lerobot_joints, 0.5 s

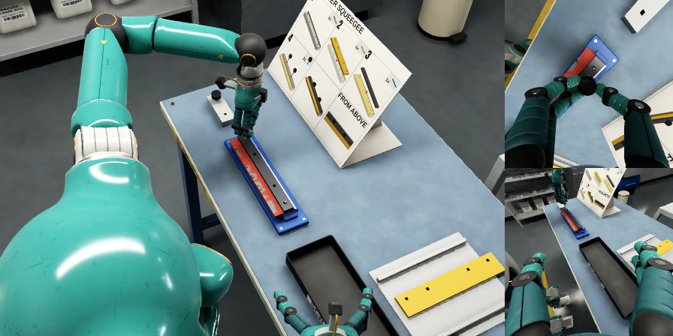R joints 30 31 -3 143 76 -82 80, 335 -46 241, 24 86 -45, 96 -26 1, 126, tips 0 -75 146, 12 74 147, -12 74 147. L joints -2 92 8 110 -90 84 71, 330 494 114, -1 0 -100, 62 78 0, 17, tips 0 17 144, 12 -19 146, -12 -15 146. Torso joints 472. Base. Camera 114 -440 1120, 15 62 -77, 97 -23 1
{"right_j1.pos": 29.6, "right_j2.pos": 31.5, "right_j3.pos": -3.0, "right_j4.pos": 143.0, "right_j5.pos": 76.4, "right_j6.pos": -82.0, "right_j7.pos": 79.9, "right_grip.pos": 100, "right_thumb_x.pos": 0.0, "right_thumb_y.pos": -74.9, "right_thumb_z.pos": 145.6, "right_index_x.pos": 11.5, "right_index_y.pos": 73.6, "right_index_z.pos": 146.7, "right_middle_x.pos": -11.5, "right_middle_y.pos": 73.6, "right_middle_z.pos": 146.7, "left_j1.pos": -2.4, "left_j2.pos": 92.3, "left_j3.pos": 8.0, "left_j4.pos": 110.0, "left_j5.pos": -89.7, "left_j6.pos": 84.4, "left_j7.pos": 71.3, "left_grip.pos": 13, "left_thumb_x.pos": 0.0, "left_thumb_y.pos": 16.8, "left_thumb_z.pos": 144.4, "left_index_x.pos": 11.5, "left_index_y.pos": -19.4, "left_index_z.pos": 145.9, "left_middle_x.pos": -11.5, "left_middle_y.pos": -14.6, "left_middle_z.pos": 146.2, "t1.pos": 471.7, "forward.pos": 0.0, "left.pos": 0.0, "turn_left.pos": 0.0}

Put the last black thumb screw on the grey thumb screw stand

{"right_j1.pos": 29.5, "right_j2.pos": 31.5, "right_j3.pos": -3.1, "right_j4.pos": 143.0, "right_j5.pos": 76.3, "right_j6.pos": -81.9, "right_j7.pos": 79.8, "right_grip.pos": 100, "right_thumb_x.pos": 0.0, "right_thumb_y.pos": -74.9, "right_thumb_z.pos": 145.6, "right_index_x.pos": 11.5, "right_index_y.pos": 73.6, "right_index_z.pos": 146.8, "right_middle_x.pos": -11.5, "right_middle_y.pos": 73.6, "right_middle_z.pos": 146.8, "left_j1.pos": -14.7, "left_j2.pos": 88.6, "left_j3.pos": 20.6, "left_j4.pos": 92.8, "left_j5.pos": -90.7, "left_j6.pos": 86.3, "left_j7.pos": 18.3, "left_grip.pos": 2, "left_thumb_x.pos": 0.0, "left_thumb_y.pos": 0.0, "left_thumb_z.pos": 136.7, "left_index_x.pos": 11.5, "left_index_y.pos": -4.3, "left_index_z.pos": 140.8, "left_middle_x.pos": -11.5, "left_middle_y.pos": -4.4, "left_middle_z.pos": 142.8, "t1.pos": 472.3, "forward.pos": 0.0, "left.pos": 0.0, "turn_left.pos": 0.0}
